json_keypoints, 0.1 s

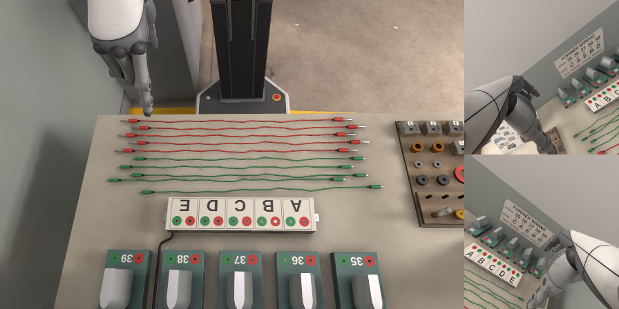R 605 -128 498, 0 0 -100, 100 0 0, 74, tips 9 -10 133, 17 112 134, 6 47 80, -11 43 72. L 577 343 525, 0 0 -100, -100 0 0, 74, tips 9 10 133, 16 -112 134, 6 -47 80, -11 -43 71. Base. Camera 888 7 844, -40 -4 -92, -1 100 -4
{"right": {"points": [604.4, -128.0, 617.8, 557.7, -128.2, 497.8, 651.4, -128.1, 497.9], "thumb": [8.7, -10.1, 133.0], "index": [16.7, 112.3, 133.9], "middle": [6.4, 47.4, 80.4], "ring": [-10.8, 43.2, 71.8]}, "left": {"points": [577.0, 343.6, 644.8, 530.4, 343.4, 524.7, 624.1, 343.4, 524.9], "thumb": [8.7, 10.1, 133.0], "index": [16.2, -112.3, 134.2], "middle": [6.4, -47.3, 80.4], "ring": [-11.0, -43.4, 71.1]}, "base": [0.0, 0.0, 0.000]}

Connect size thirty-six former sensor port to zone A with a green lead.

{"right": {"points": [608.1, -127.7, 616.0, 561.1, -128.0, 496.1, 654.8, -127.9, 495.9], "thumb": [8.8, -9.9, 133.1], "middle": [6.4, 47.3, 80.5], "ring": [-10.5, 42.7, 72.2]}, "left": {"points": [580.6, 343.5, 643.0, 533.7, 343.3, 523.1, 627.3, 343.4, 523.0], "thumb": [8.8, 9.9, 133.1], "index": [16.7, -112.5, 134.8], "middle": [6.4, -47.2, 80.4], "ring": [-11.1, -43.4, 71.0]}}
